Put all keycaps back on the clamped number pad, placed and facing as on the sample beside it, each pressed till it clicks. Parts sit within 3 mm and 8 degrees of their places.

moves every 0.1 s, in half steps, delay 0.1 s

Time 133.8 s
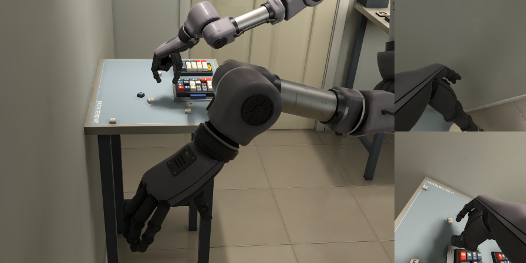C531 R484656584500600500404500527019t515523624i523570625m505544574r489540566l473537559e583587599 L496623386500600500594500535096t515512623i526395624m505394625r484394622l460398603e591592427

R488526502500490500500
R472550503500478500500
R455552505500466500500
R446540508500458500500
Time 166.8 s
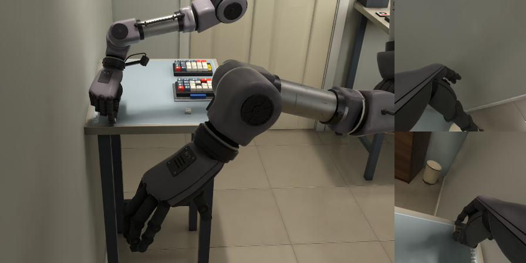C531 R446672552500600500472500404004t514532624i521558625m505543571r489540563l473537556e525596586 L496623386500600500594500535096t515512623i526395624m505394625r484394622l460398603e591592427

R536460531t503511497i499490497m500500497r500500497l500500498
R562454554
R579454570m500500497r500501497l500501498
R590470577499498498500
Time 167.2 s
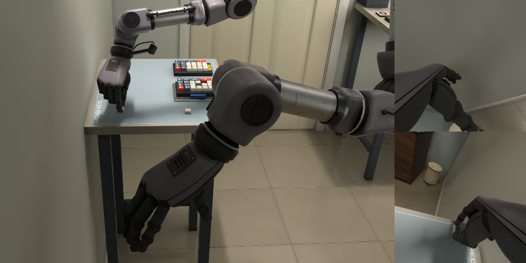C531 R454664558500600500472500404003t514532624i521558625m505543567r489540559l473537554e534595596 L496623386500600500594500535096t515512623i526395624m505394625r484394622l460398603e591592427

R592490578i499489496m500500497r500501498
R594500577500498500500m500501498r500501499l500501499
R592500578
R589500576
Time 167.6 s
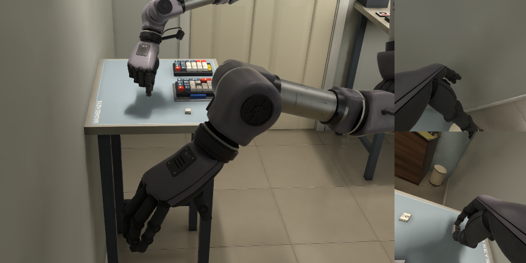C531 R474660575500600501473500404003t514532624i521558625m505544564r488542557l473539552e549582622 L496623386500600500594500535096t515512623i526395624m505394625r484394622l460398603e591592427

R590500577499498498500
R590502577m500501499r500501499l500501499
R589502576
R585506573
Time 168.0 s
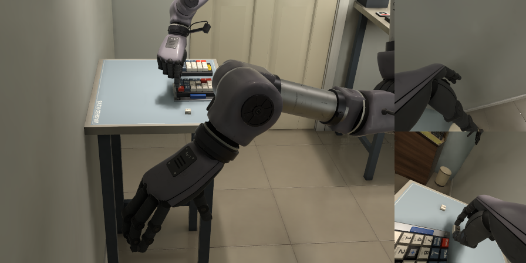C531 R493660592500600500474500403004t514532624i521557625m505545563r488542556l472539551e555561641 L496623387500600500594500535096t515512623i526395624m505394625r484394622l460398603e591592427

R577510566500498500500
R561514552
R537514533
R518510513
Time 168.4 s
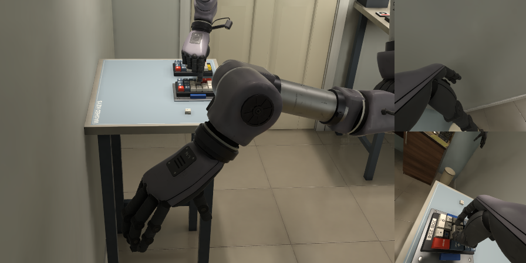C531 R510662606499600501475500403004t514532624i521557625m505545563r488543555l472540551e551545649 L496623387500600500594500535096t515512623i526395624m505394625r484394622l460398603e591592427

R506504503
hold
hold
hold
R500502500499502498500t501506499i499495498
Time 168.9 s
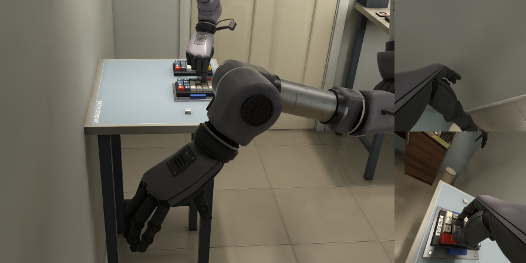C531 R512663608500600500475500403004t514532624i521557625m505545563r488543555l472540551e552545649 L496623387500600500594500535096t515512623i526395624m505394625r484394622l460398603e591592427

R502504499497504499500t500501500i500499500
R502504499t500499500i500501500
R500504500
Rt500499500i500501500
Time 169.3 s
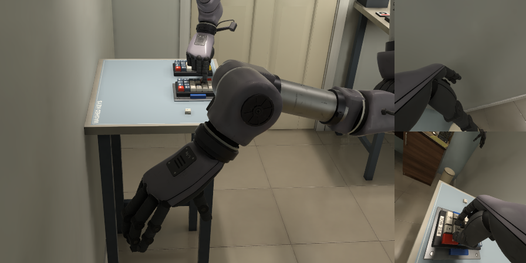C531 R512664608500600499473499404007t514530624i521559626m505545563r488543555l472540551e552545649 L496623387500600500594500535096t515512623i526395624m505394625r484394622l460398603e591592427

Ri500501500
Rt500495500i500505500m500500501r500500501
R499500498t501490500i501512500m500499505r500498505l500499504
R498494496496500502500t501489500i501512500m500499506r500499505
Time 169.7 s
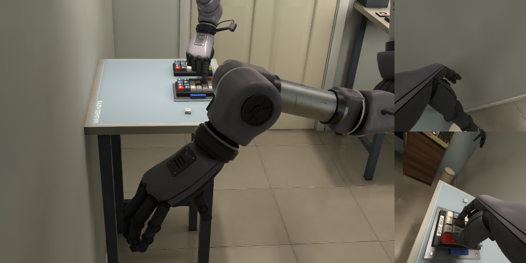C531 R512664608500600499473499404011t514528624i522562626m505545563r488543556l472540551e553546649 L496623387500600500594500535096t515512623i526395624m505394625r484394622l460398603e591592427

R497488490492500502500i501506500m500500506r500499505l500499504
R491488482485500497500t500499500m500500506r500499505l500499504
R485492472478500491500t500503500i500498500m500499505r500499505l500499504
R489502479485500492500t500504500l500499503
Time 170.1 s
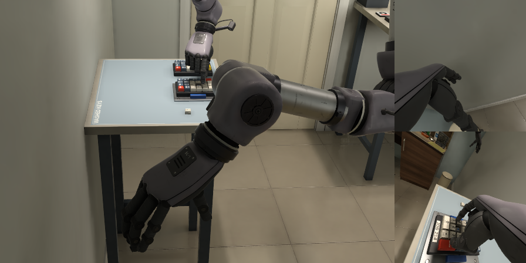C531 R511662604501600491473492404023t515520624i523571626m505544572r489541563l473538557e550545649 L496623387500600500594500535096t515512623i526395624m505394625r484394622l460398603e591592427

R498510492i500499500
R502514499m500500501l500500501
R502514499
R503516496
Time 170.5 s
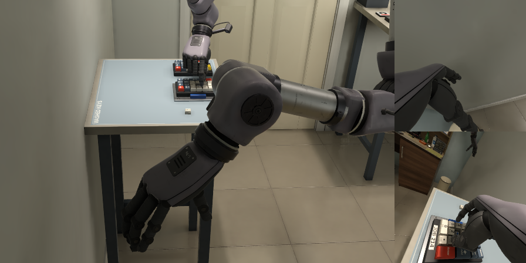C531 R510663602504599487473488404017t516524624i522570626m505543574r489541566l473538559e551550647 L496623387500600500594500535096t515512623i526395624m505394625r484394622l460398603e591592427

R503518494498500501500
R503518494t499498501
hold
Rt499497502
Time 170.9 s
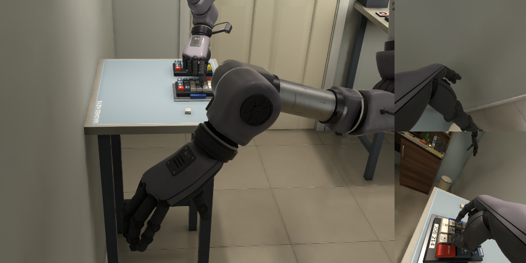C531 R510664603505599487473489404016t516525623i522570626m505543574r489541566l473538559e552551646 L495623387500600500594500535096t515512623i526395624m505394625r484394622l460398603e591592427

hold
R502514495t499496502
R500504496
R500492496499500503500
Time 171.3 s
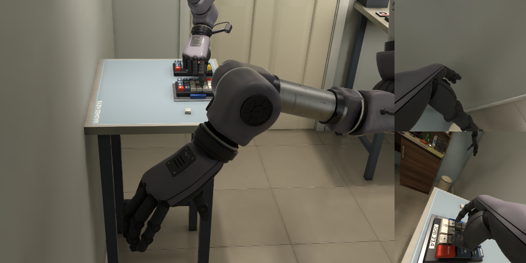C531 R510664602505599488473489404017t515524624i522570626m505543574r489541566l473538559e552551647 L496623387500600500594500535096t515512623i526395624m505394625r484394622l460398603e591592427

R496486488506500503500t499496501
R493486479515502503500t500499500
R492488468519502506500t500502499
R486490442513502507500
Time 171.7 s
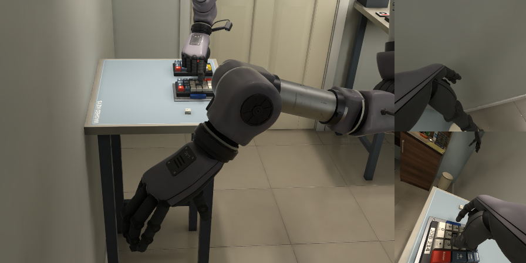C531 R509661600503600495473496404021t515521625i522570626m505543574r489541566l473538559e552548648 L496623387500600500594500535096t515512623i526395624m505394625r484394622l460398603e591592427

R473492413506504503500
R465502399503506501500
R464512397501506502500
R473522417501504502500
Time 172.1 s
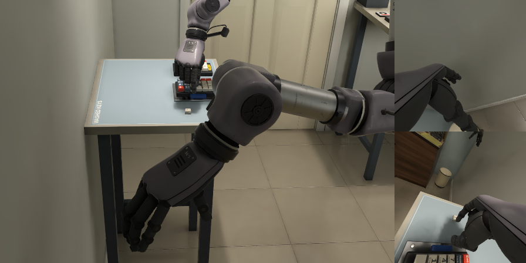C531 R503661581501600500470500405018t515523624i522570626m505543574r489541566l473538559e567564637 L496623386500600500594500535096t515512623i526395624m505394625r484394622l460398603e591592427

R481532442
R491534469500502500500
R496528488
R500518500
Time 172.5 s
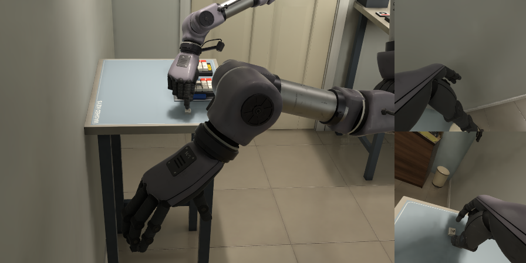C531 R500667570501600500468500405018t515523624i522570626m505543574r489541566l473538559e572580618 L496623386500600500594500535096t515512623i526395624m505394625r484394622l460398603e591592427

hold
hold
R500500500
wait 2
R500512500t501502500i500498500
R500524500501500502500t500505500i499495500
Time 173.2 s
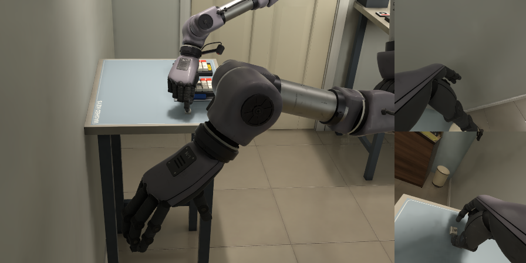C531 R500669570501600500468500405018t515523624i522570626m505543574r489541566l473538559e572582616 L496623386500600500594500535096t515512623i526395624m505394625r484394622l460398603e591592427

R500520500
R502508499t500504500i500495500
R500502500t500504500i499495500
Rt500504500i499495500
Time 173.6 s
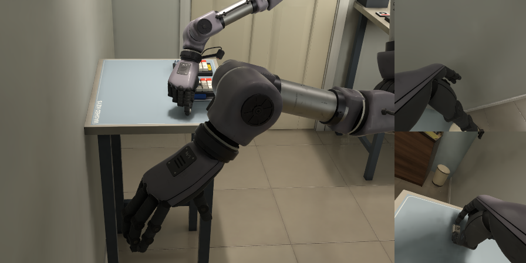C531 R500672570500600500468500405011t515528624i522564626m505543574r489541566l473538559e572583614 L496623386500600500594500535096t515512623i526395624m505394625r484394622l460398603e591592427

Rt500504500i499494500
Rt500504500i499494500
Rt501502499i500497499
Rt501507498i500494497m500500498r500500499l500500499
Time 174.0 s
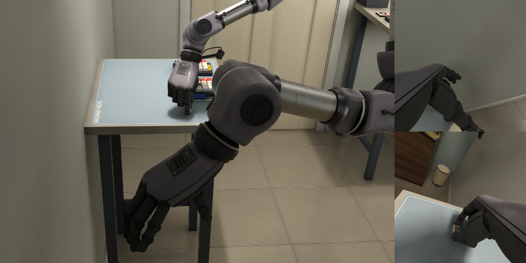C531 R500672570500600500468500405005t515531625i521559626m505543574r489541566l473538559e572584614 L496623387500600500594500535096t515512623i526395624m505394625r484394622l460398603e591592427

Rt501511496i499490495m500500497r500500497l500500497
Rt501512497m500500497
R500494500i499490496m500500497r500500497l500500498
R502484504m500500497r500500497l500500498
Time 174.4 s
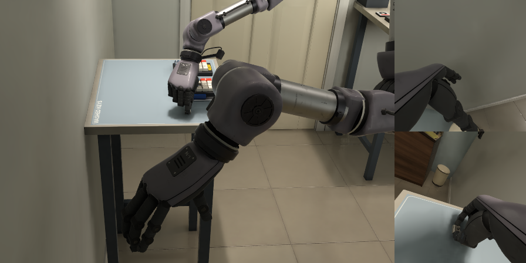C531 R500673570500600500468500405003t514533624i521558625m505544571r489541563l473538557e572584614 L496623387500600500594500535096t515512623i526395624m505394625r484394622l460398603e591592427

R505472522500498500500m500500497l500500498
R510460545500496500500t503510497m500500497r500500497l500500498
R517452577500496500500
R524452598498494501500m500500497r500501497l500501498
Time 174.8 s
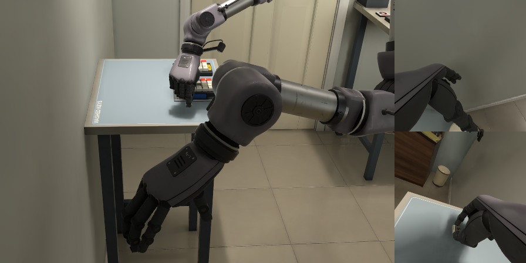C531 R501667575500600500469500405003t514533624i521558625m505544568r489541560l473538554e571577622 L496623386500600500594500535096t515512623i526395624m505394625r484394622l460398603e591592427

R526474606498492501500
R522498599500494500500m500500497r500501498l500501498
R516514570500496500500
R511516548
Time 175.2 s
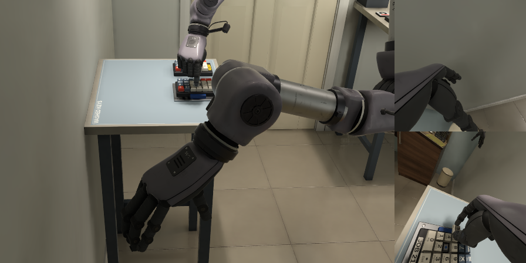C531 R506661596499600500473500404003t514533624i521558625m505544564r488542557l473539552e558552645 L496623387500600500594500535096t515512623i526395624m505394625r484394622l460398603e591592427

R505510522m500501499r500501499l500501499
hold
hold
hold
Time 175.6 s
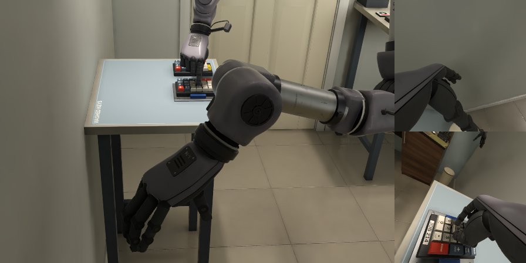C531 R507663603499600500474500403003t514533624i521558625m505544563r488543556l472540551e554549647 L496623387500600500594500535096t515512623i526395624m505394625r484394622l460398603e591592427

hold
R502504499499500498500t501505499i499495499
R502506499t500501500i500499500
R502506499t500499500i500500499
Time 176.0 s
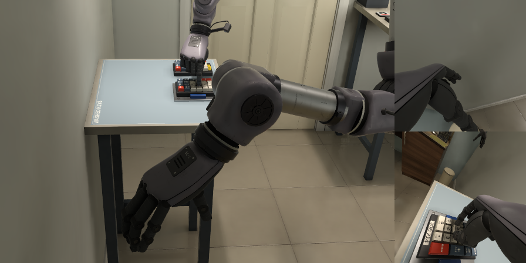C531 R508664603500600499474499403004t514532624i521558626m505545563r488543555l472540551e555550647 L496623387500600500594500535096t515512623i526395624m505394625r484394622l460398603e591592427

R500504500502500499500i500500499
Rt500499500i500501500
R499500498t500499500i500501500
Rt500495500i500505500m500500501r500500501
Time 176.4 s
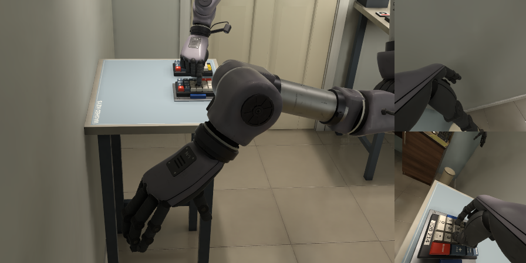C531 R508664603500600500474500403007t514531624i522560625m505545563r488543555l472540551e556551646 L496623386500600500594500535096t515512623i526395624m505394625r484394622l460398603e591592427

R499500498498500501500t501490500i501509500m500499505r500498505l500499504
R498494496494500501500t501492500m500499506r500497506
R496488493491500500500t501497500m500500506r500498507l500499505
R493488481485500497500m500500506r500499505l500499504
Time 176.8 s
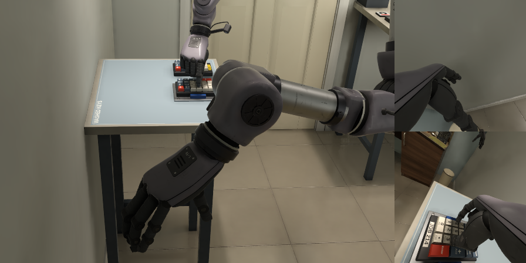C531 R507663602500600497474497403019t515522624i522568625m505544568r489540561l473539555e555550646 L496623386500600500594500535096t515512623i526395624m505394625r484394622l460398603e591592427

R489494470480498492500t500501500m500500505r500500504l500499504
R489502479486498494500
R495508491494500497500
R502512499m500500501
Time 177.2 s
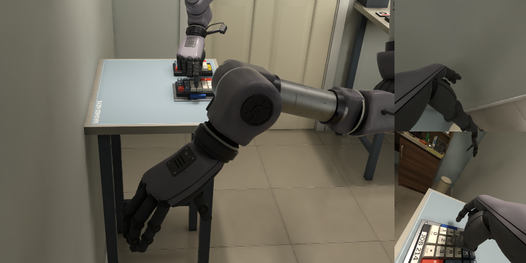C531 R505663597504599487475488404018t515523624i522569625m505544574r489540566l473538559e552553646 L496623386500600500594500535096t515512623i526395624m505394625r484394622l460398603e591592427

R504514498
R504516498
R504520495
R504518495498500501500t500498501
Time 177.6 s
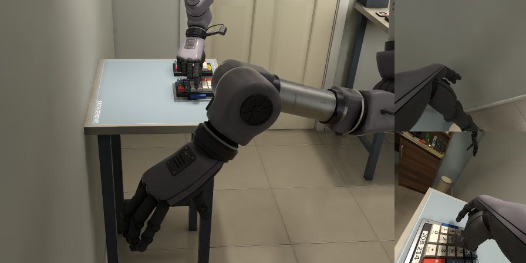C531 R506664597504599487475489404016t515525624i522569625m505544574r489540566l473538559e553555644 L495623387500600500594500535096t515512623i526395624m505394625r484394622l460398603e591592427

hold
Rt499496501
Rt499496502
R504514495t499492502i500504500
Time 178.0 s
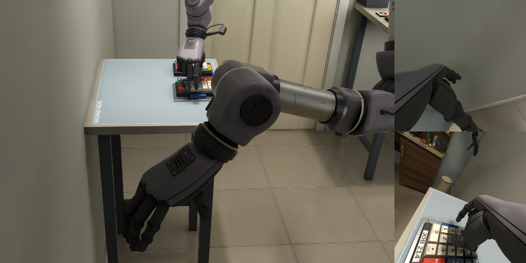C531 R506664597504599488475489404016t515525623i522569625m505544574r489540566l473538559e554555644 L495623387500600500594500535096t515512623i526395624m505394625r484394622l460398603e591592427

R503502496t500488502i501507500
R499490498498502501500t500482501i501509500
R496484497508508503500t500478500i501510500
R493482495518514504500i501511500
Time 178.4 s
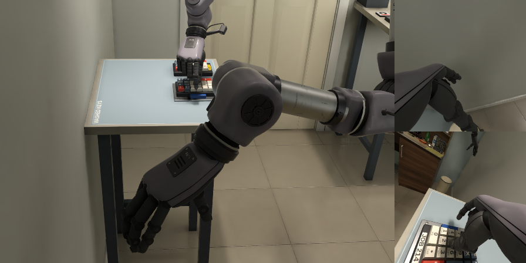C531 R506663597504599489474490404034t515512625i523577625m505544574r489540566l473538559e552554645 L496623386500600500594500535096t515512623i526395624m505394625r484394622l460398603e591592427

R490482485521520505500i501511500
R479476477513536504500t500495500i501511500
R467468472505554502500t500494500i501510500
R462458470501562502500t500492500i501510500
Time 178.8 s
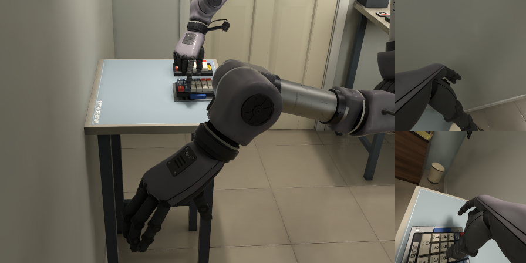C531 R502658594501600500454501411053t515500624i525592625m505544574r489540566l473538559e560552645 L496623386500600500594500535096t515512623i526395624m505394625r484394622l460398603e591592427

R460450467499566503500t501491499i501510500
R468444474499554503500t501492498i501508499
R477436482501538502500
R487442493501520502500i500501500
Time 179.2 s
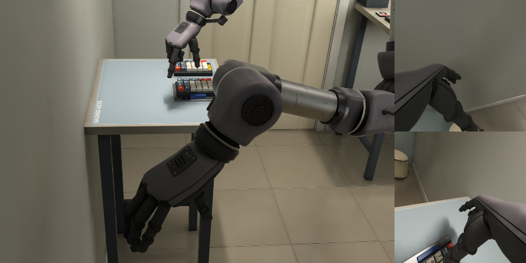C531 R495647588501600500422501438070t515489623i526605625m505544574r489540566l473538559e571556640 L496623386500600500594500535096t515512623i526395624m505394625r484394622l460398603e591592427

R495454498t500499500
R500476500
hold
R501500497
